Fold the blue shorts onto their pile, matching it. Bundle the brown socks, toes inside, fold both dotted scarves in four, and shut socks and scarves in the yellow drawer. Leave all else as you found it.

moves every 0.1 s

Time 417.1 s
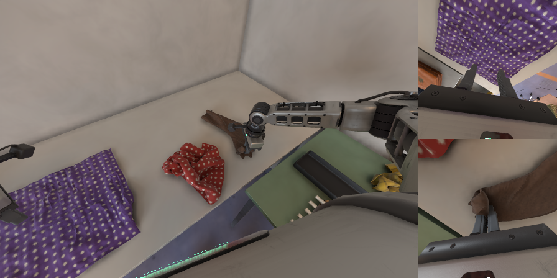C551 R543634339499600500491500600005e600550304 L388592269472595491581519444045e373529209 E483552

hold
hold
R501498501
R501493502500499499500
R500486504500498499500
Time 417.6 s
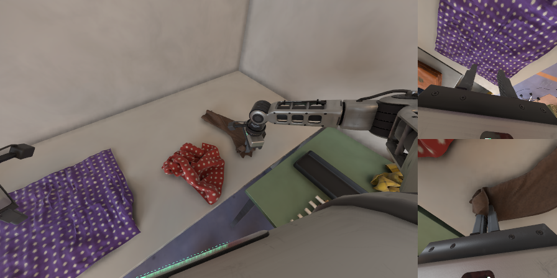C551 R543632340500600500490500600005e600550304 L388592268472595491581519444045e373529209 E483552

R499481504500497500500
R499480504500497500500
R500482504500498500500
R500486504499498500500
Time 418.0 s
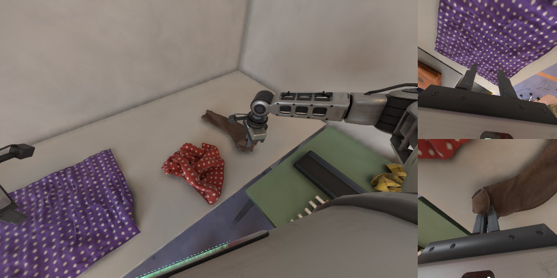C551 R543624342500600501487499599005e601547304 L388592269472595491581519444045e373529209 E483552

R500491503
R500496501500499500500
hold
hold
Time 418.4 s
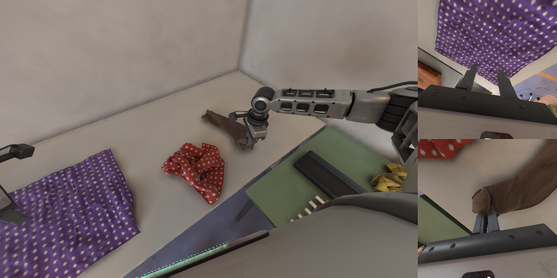C551 R543622342500600500485500599005e601546304 L388592269472595491581519444045e373529209 E483552

hold
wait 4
R499496503499499500500
R499492507499498500500
R499488513499496500500
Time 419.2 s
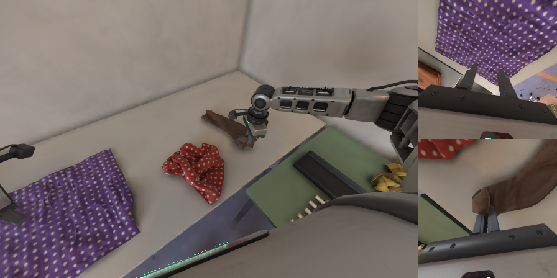C551 R543620343500600500484500599005e601546305 L388592269472595491581519444045e373529209 E483552

R499485517498495499500
R497485520498494499500
R495487522498493499500
R494491522498492499500
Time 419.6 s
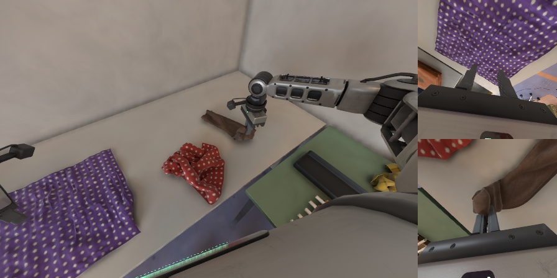C551 R542614352501600497476503597005e596545309 L388592269472595491581519444045e373529209 E483552

R493495522498492500500
R491499522498491500500
R489502523499490499500
R487505524499490499500
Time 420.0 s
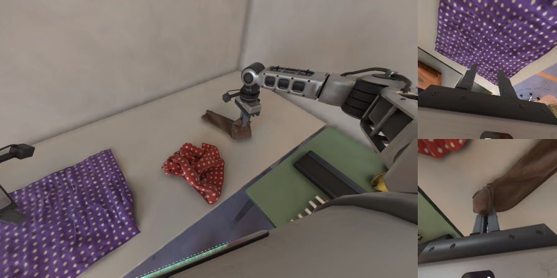C551 R538613360502600494465506593005e586545314 L388592269472595491581519444045e373529209 E483552

R488506523499490499500
R488507521500490500500
R489509519501490500500
R490514516501490500500
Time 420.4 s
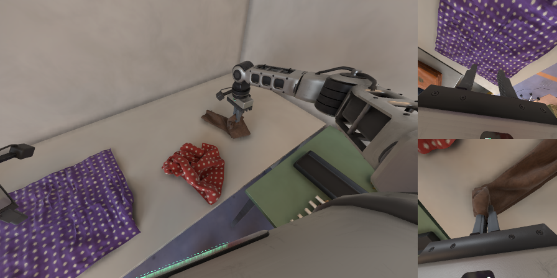C551 R533617371504600493450508586005e574547319 L388592269472595491581519444045e373529209 E483552

R490518514501491501500
R491520511502492501500
R493519509502493501500
R495515506501495500500
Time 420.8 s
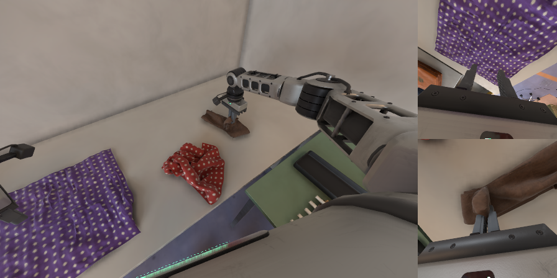C551 R529625376503600495440506580005e565551320 L388592269472595491581519444045e373529209 E483552

R497510504501497500500
hold
R500502500
hold
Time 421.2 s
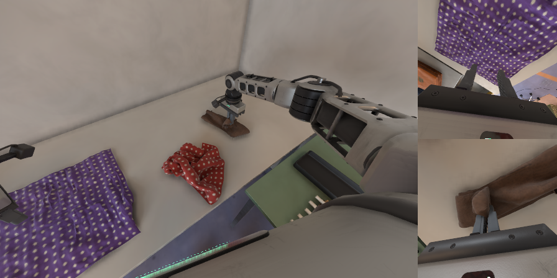C551 R528627377503600497438505578005e563552320 L388592269472595491581519444045e373529209 E483552

hold
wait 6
R500501500500499500510
R499502501500499501516
R499503501
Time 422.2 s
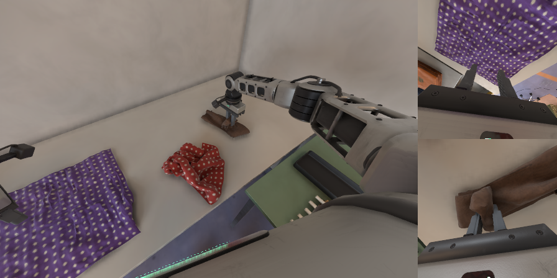C551 R528628377503600496437505578021e562552320 L388592269472595491581519444045e373529209 E483552

R500503500501500501505e502498501
R500502500
R500501500
hold
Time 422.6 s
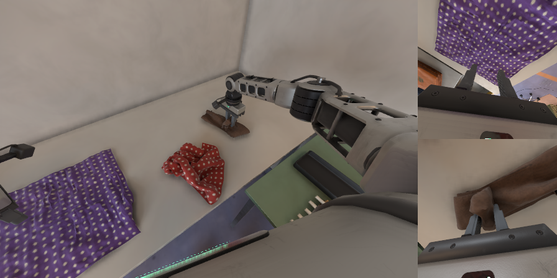C551 R528629377502600497437503578026e563552320 L388592269472595491581519444045e373529209 E483552

R500501500
hold
hold
hold
R500492500501500500503
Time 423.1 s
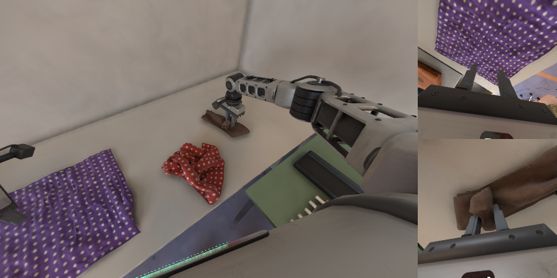C551 R528629377502600497437503578026e563552320 L388592268472595491581518444045e373529209 E483552

R499483501502499501507
R498475502502498502500
R496472503503496503512
R491472506505493506500
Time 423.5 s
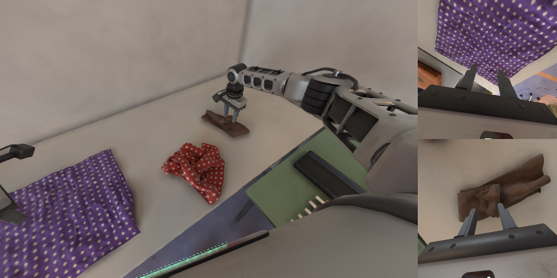C551 R526618378498600502434497575045e568548320 L388592269472595491581518444045e373529209 E483552

R487474510507490508508
R483481512507489507500
R483487512506491506503
R485493510505494505500
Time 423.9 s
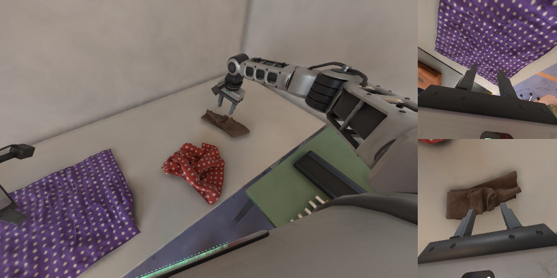C551 R520611382488599510425485565056e570546320 L388592268472595491581519444045e373529209 E483552

R490497508504496503500
R494499504502497502500
hold
hold
hold
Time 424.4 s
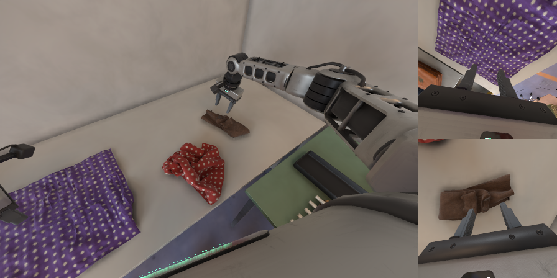C551 R517610384484598513423480561056e569546320 L388592269472595491581519444045e373529209 E483552

R501500500
L500500499 B500500502
R502500500500501500500 L499500498 B500500503
R503500500 L499500498500499500500 B500500505
R504500499 L499500498 B500500506
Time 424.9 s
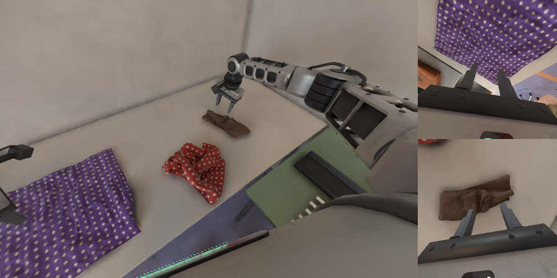C551 R518610384484598513424480562056e570546320 L388592268472595490581519444045e373529208 E483552

R505500499500501500500 L499500497 B500500508
R507500499 L499500496500499500500 B500500510
R509500499500502500500 L498500497 B501500512
R510500499 L498500497 B501500513
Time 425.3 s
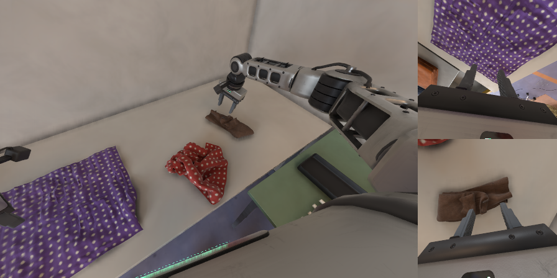C551 R521610384485598513425480563056e573546320 L387592267472595490582519445045e374529207 E483552

R513501499500502500500 L499500498 B500500514
R514501497500503500500 L500500498500499500500 B500500515
R516500497500503500500e513496497 L499500497 B500500516
R517500497499503500500 L499500497 B501500518
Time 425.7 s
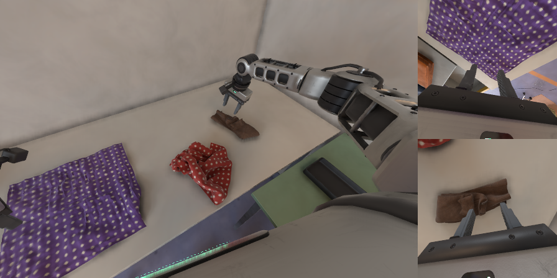C551 R527610383485598514427480566056e578545318 L387592266472595490582519446045e374529206 E483552

R519500497500503500500 L499500497 B501500519
R519500496500503500500 L499500498500499500500 B501500520
R521500496500504500500 L499500498 B500500521
R522500495500504500500 L499500498 B500500522
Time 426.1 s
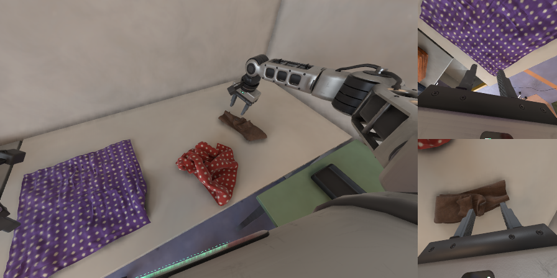C551 R535610381486598514431480569056e585545315 L386592264472595490583518447045e374529204 E483552

R523500494500504500500 L499500498 B500500522
R524500494500504500500 B501500523
R525500494500504500500 L500500499 B501500524
R525500493499505500500 L500500499 B501500524
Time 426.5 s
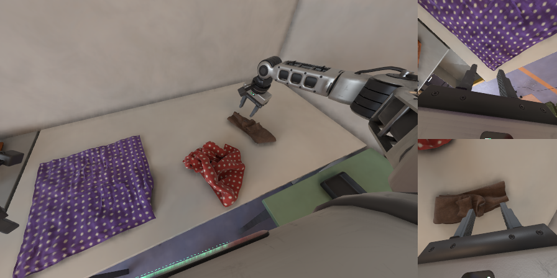C551 R546610379487598515435480573056e593544311 L386592264472595490583519447045e374529204 E483552

R525500492499505500500 L500500499500499500500 B500500524
R526500491500505500500 L500500499 B500500524
R526500491500505500500 B501500525
R526500491500505500500 B501500525
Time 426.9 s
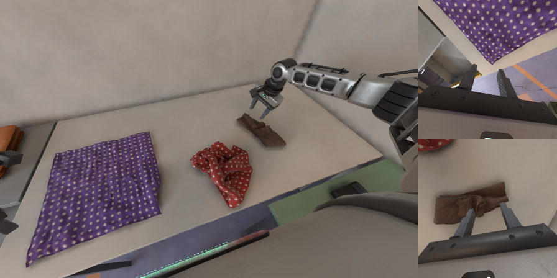C551 R557610375488598516441480578056e601543306 L386592264472595490583519448045e374529204 E483552

R525500490500504500500 B501500525
R526500489500504500500 B501500524
R526500489500505500500 B501500523
R526500489500505500500 B500500523
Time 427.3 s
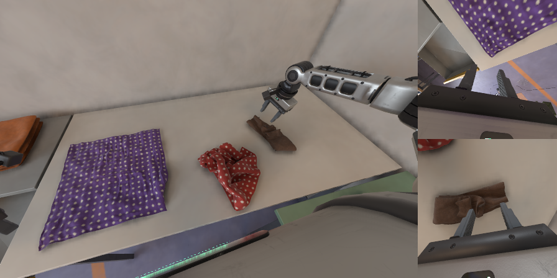C551 R568610370489598517447480582056e608541299 L386592264472595489583518448045e374529203 E483552

R524500489500505500500 L500500501 B500500523
R523500488500505500500 B500500522
R523500488500504500500 L500500501500501500500 B501500521
R522500488500504500500 L501500502 B501500520
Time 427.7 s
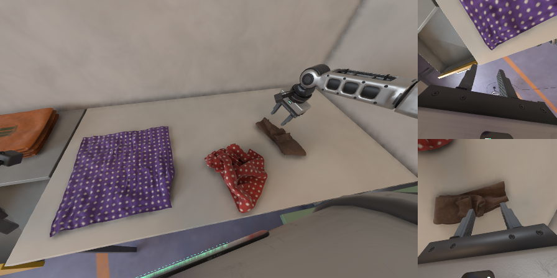C551 R578610365490598518453480586056e614538292 L386592264472595490583518447045e374529204 E483552

R521500488499504500500 B501500519
R520500488499504500500 L501500502 B500500518
R519500489500504500500 B500500517
R518500489500504500500 L500500502 B500500516
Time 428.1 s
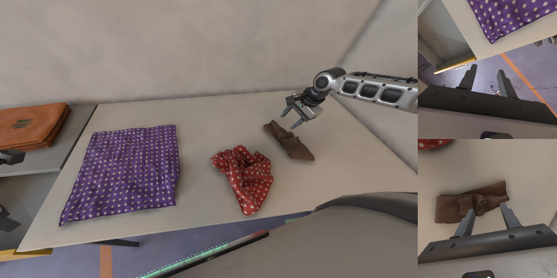C551 R587610360491598518458480588056e618535286 L387592265472595490583519447045e374529205 E483552

R517500490500503500500 L500500502500501500500 B501500515
R515500491500503500500 L501500503 B501500513
R514501490500503500500 L501500503 B500500512
R513501490500503500500 L501500503 B500500510
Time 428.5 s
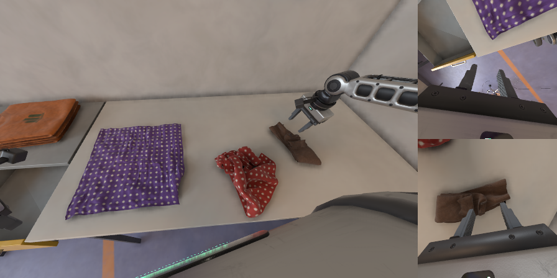C551 R594610356492598518462480590056e621533281 L387592266472595490582518446045e374529206 E483552

R511500492500502500500 L501500502500501500500 B500500508
R510500494500502500500 L501500503 B500500507
R508500495500502500500 L501500503 B500500506
R506499495 L501500503500501500500 B500500504
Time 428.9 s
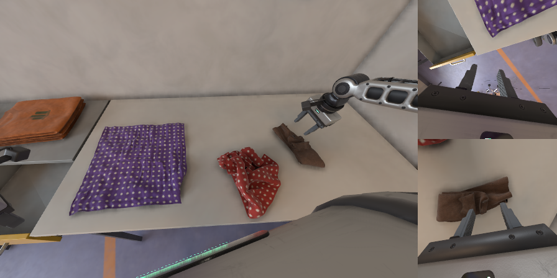C551 R598610353493598519465480592056e622531278 L387592267472595490582518445045e374529207 E483552

R505500496500501500500 L501500503
R504500497 L502500503
R504500497500501500500 L502500503500501500500
L501500503
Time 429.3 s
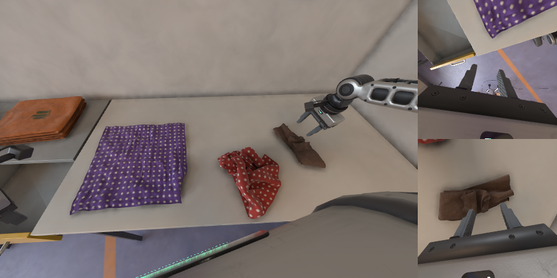C551 R600610352493598519466480592056e623530277 L388592268472595491581518444045e373529209 E483552

hold
R500500500 L500500500
hold
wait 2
R502501493499502500500
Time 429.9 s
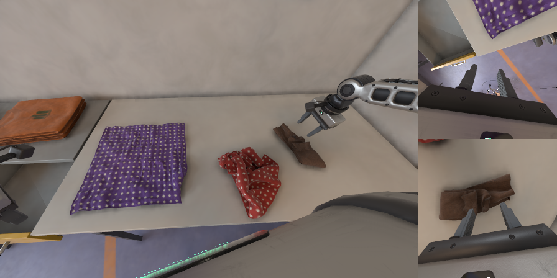C551 R601610351493598519467480592056e623530276 L388592268472595491581518444045e373529209 E483552

R505502485499505500503
R508504477498508500500
R510507471497510499505
R511511467496512499500
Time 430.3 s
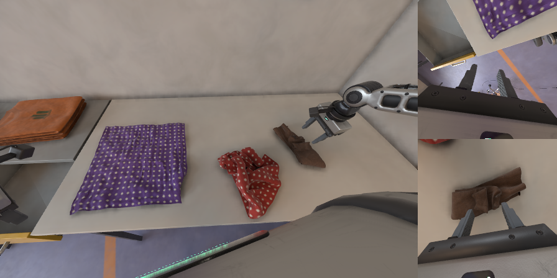C551 R604612342496599517477483596061e625526271 L388592268472595491581518444045e373529209 E483552

R511514467496514499500
R510517468496514499500
R508519472497514500500
R507520478498512500500
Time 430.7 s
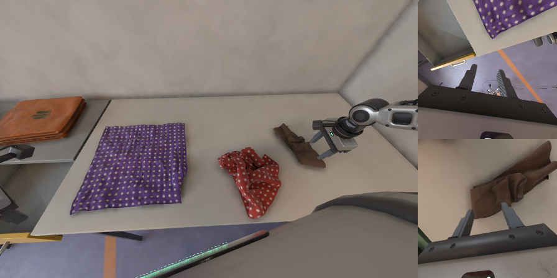C551 R608619329500599512497488599061e626522266 L388592268472595491581518444045e373529209 E483552

R505519484498511500500
R503516489498508500500
R502511494499505500500
R501506497
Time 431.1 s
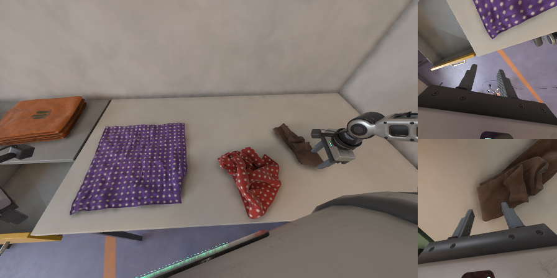C551 R609626323501600510509490599061e626523267 L388592268472595491581518444045e373529209 E483552

R500502499500501500500
hold
hold
R500501501
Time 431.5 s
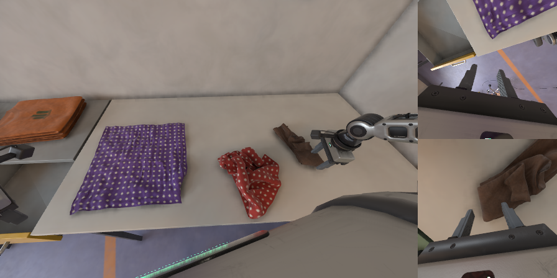C551 R609626323501600510510490599061e626523267 L388592268472595491581518444045e373529209 E483552

R500503501
R500507501
R500511501
R500512501
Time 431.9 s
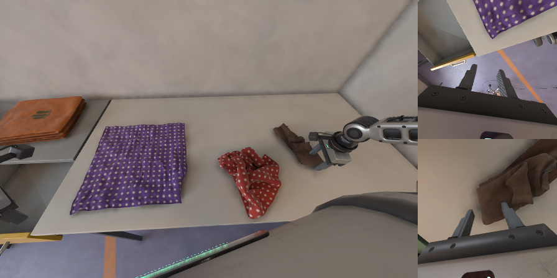C551 R609630324501600510510490599061e626525269 L388592268472595491581518444045e373529209 E483552

R500512500
R500510500
R500507500
R500504500
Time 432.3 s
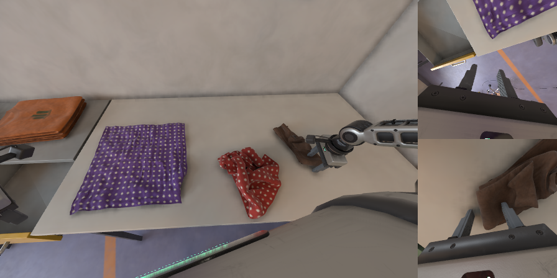C551 R609633324501600510510490599061e625527271 L388592268472595491581518444045e373529209 E483552

hold
hold
R500501501499500500493
R500501501499500500484
R500501501
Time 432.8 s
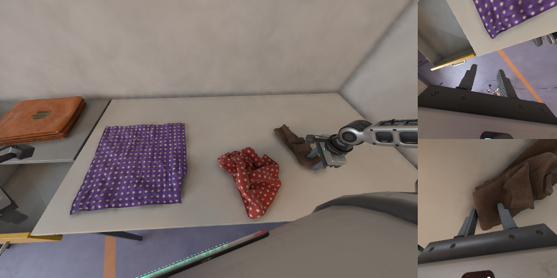C551 R610633324501600510510490599045e625527271 L388592268472595491581518444045e373529209 E483552

R500501501498500500491
hold
R500502501498500500490
hold
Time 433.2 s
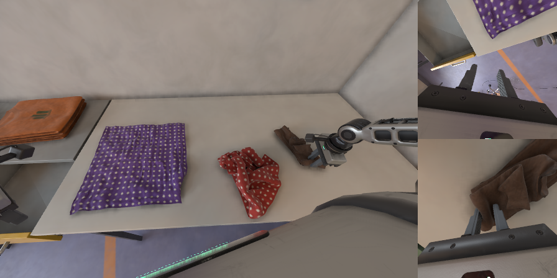C551 R610633325501600508510492599026e625528272 L388592268472595491581518444045e373529209 E483552

R500502501498500501490
R500502502498500501490
R500502501498499500492
R500502501498499500500
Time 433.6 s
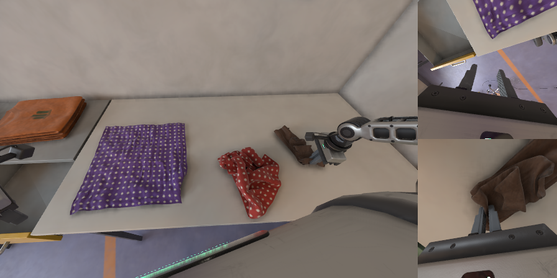C551 R610633326501600507511493599009e625528273 L388592269472596491581518444045e373529209 E483552

R499502501
R499502501498500500500
R499503502
hold
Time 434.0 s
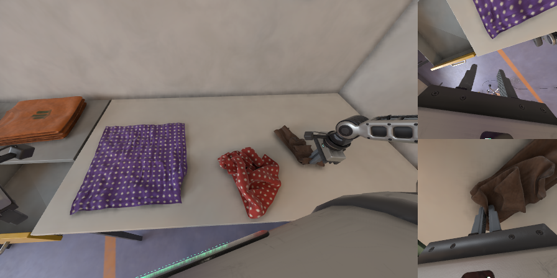C551 R610633326501600504510496599008e624529273 L388592269472596491581518444045e373529209 E483552

hold
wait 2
R499498502500499501500
R499493504499498501500
R498486506499496500500
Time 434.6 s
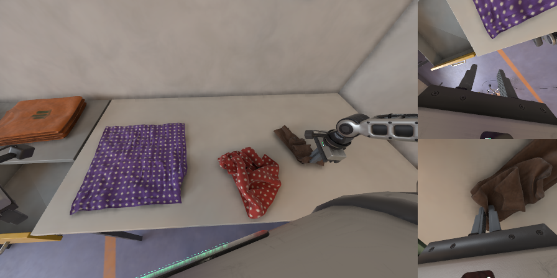C551 R609632327500600504509496600008e624529273 L388592268472595491581518444045e373529209 E483552

R497480508500494500500
R497478508500494500500
R498480507499495500500
R498485506499496500500
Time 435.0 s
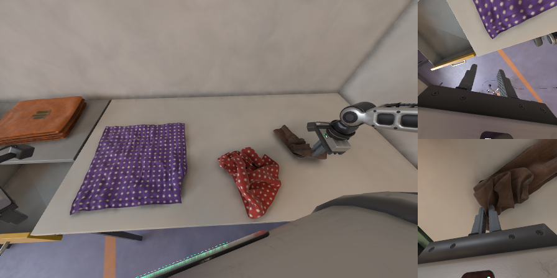C551 R608623330500600503500497600008e625527272 L388592268472595491581518444045e373529209 E483552

R499490504
R500495502500499500500
hold
hold
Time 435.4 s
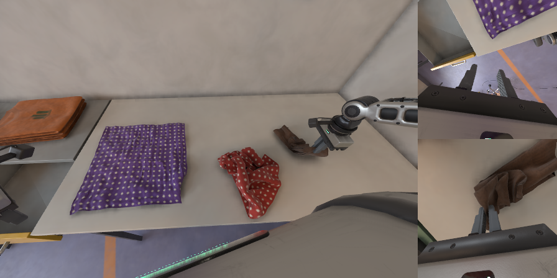C551 R608620331500600503498497600008e625526271 L388592268472595491581518444045e373529209 E483552

R499498503500499500500
R499494506499497500500
R498491510498495500500
R497489512498493500500
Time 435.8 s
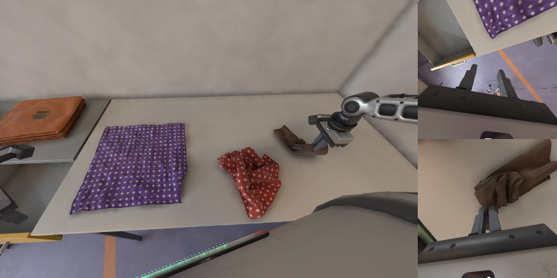C551 R608618334500600501494499600008e625527273 L388592268472595491581518444045e373529209 E483552

R496488515497492500500
R496488517497492499500
R495491518497491499500
R495494518497491499500
